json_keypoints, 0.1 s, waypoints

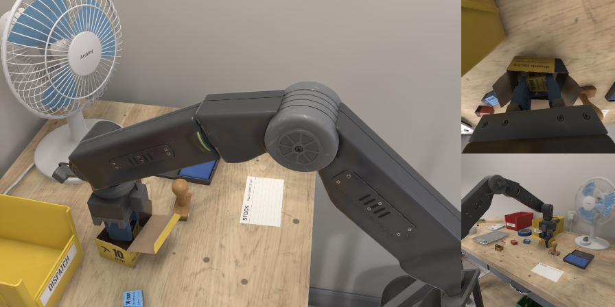R 446 298 50, 0 0 -100, 72 -69 0, 28. Camera -88 435 664, 62 -42 -66, -57 -82 -1
{"arm": {"points": [446.1, 297.7, 169.5, 428.7, 314.5, 49.5, 463.7, 281.2, 49.5]}}

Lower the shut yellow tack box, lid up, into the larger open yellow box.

{"arm": {"points": [445.9, 297.4, 146.9, 429.5, 313.5, 26.9, 462.8, 281.8, 26.9]}}
